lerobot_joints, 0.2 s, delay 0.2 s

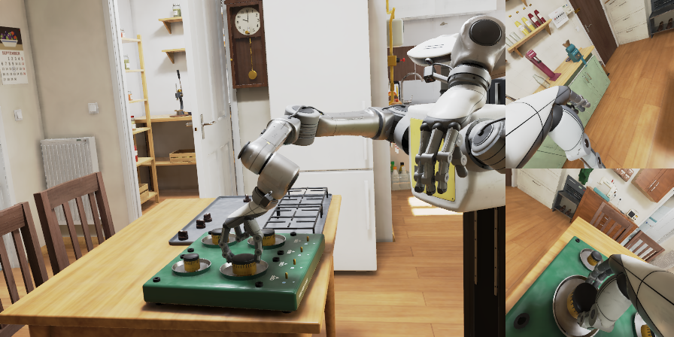R joints 101 10 -89 50 -109 86 -81, 715 102 98, -1 1 -100, 80 -60 -1, 52, tips 13 15 134, 25 83 135, 7 83 135, -11 47 60. L joints 40 129 -32 121 95 -61 58, 472 571 352, 0 -1 -100, -85 -53 1, 104, tips 9 10 133, 25 -112 135, 6 -113 135, -11 -113 131. Torso joints 588. Base. Camera 960 1299 539, -23 -96 -18, -97 25 -8
{"right_j1.pos": 100.6, "right_j2.pos": 9.7, "right_j3.pos": -89.1, "right_j4.pos": 49.8, "right_j5.pos": -109.0, "right_j6.pos": 85.7, "right_j7.pos": -81.0, "right_grip.pos": 50, "right_thumb_x.pos": 12.8, "right_thumb_y.pos": 15.3, "right_thumb_z.pos": 133.9, "right_index_x.pos": 25.3, "right_index_y.pos": 83.2, "right_index_z.pos": 135.4, "right_middle_x.pos": 6.7, "right_middle_y.pos": 83.0, "right_middle_z.pos": 135.3, "right_ring_x.pos": -11.1, "right_ring_y.pos": 46.9, "right_ring_z.pos": 60.3, "left_j1.pos": 39.7, "left_j2.pos": 129.4, "left_j3.pos": -31.9, "left_j4.pos": 121.1, "left_j5.pos": 95.3, "left_j6.pos": -61.5, "left_j7.pos": 58.3, "left_grip.pos": 100, "left_thumb_x.pos": 8.8, "left_thumb_y.pos": 9.9, "left_thumb_z.pos": 133.1, "left_index_x.pos": 24.9, "left_index_y.pos": -112.5, "left_index_z.pos": 134.8, "left_middle_x.pos": 6.5, "left_middle_y.pos": -112.6, "left_middle_z.pos": 135.3, "left_ring_x.pos": -11.4, "left_ring_y.pos": -113.2, "left_ring_z.pos": 131.3, "t1.pos": 588.0, "forward.pos": 0.0, "left.pos": 0.0, "turn_left.pos": 0.0}

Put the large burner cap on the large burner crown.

{"right_j1.pos": 100.6, "right_j2.pos": 9.9, "right_j3.pos": -89.0, "right_j4.pos": 50.1, "right_j5.pos": -109.0, "right_j6.pos": 85.7, "right_j7.pos": -80.9, "right_grip.pos": 52, "right_thumb_x.pos": 12.8, "right_thumb_y.pos": 14.7, "right_thumb_z.pos": 133.4, "right_index_x.pos": 25.4, "right_index_y.pos": 85.0, "right_index_z.pos": 135.4, "right_middle_x.pos": 6.6, "right_middle_y.pos": 84.0, "right_middle_z.pos": 135.3, "right_ring_x.pos": -11.0, "right_ring_y.pos": 46.9, "right_ring_z.pos": 60.3, "left_j1.pos": 39.8, "left_j2.pos": 129.5, "left_j3.pos": -31.9, "left_j4.pos": 121.1, "left_j5.pos": 95.3, "left_j6.pos": -61.5, "left_j7.pos": 58.3, "left_grip.pos": 100, "left_thumb_x.pos": 8.8, "left_thumb_y.pos": 9.9, "left_thumb_z.pos": 133.1, "left_index_x.pos": 24.9, "left_index_y.pos": -112.5, "left_index_z.pos": 134.8, "left_middle_x.pos": 6.5, "left_middle_y.pos": -112.6, "left_middle_z.pos": 135.3, "left_ring_x.pos": -11.4, "left_ring_y.pos": -113.2, "left_ring_z.pos": 131.3, "t1.pos": 587.9, "forward.pos": 0.0, "left.pos": 0.1, "turn_left.pos": 0.0}
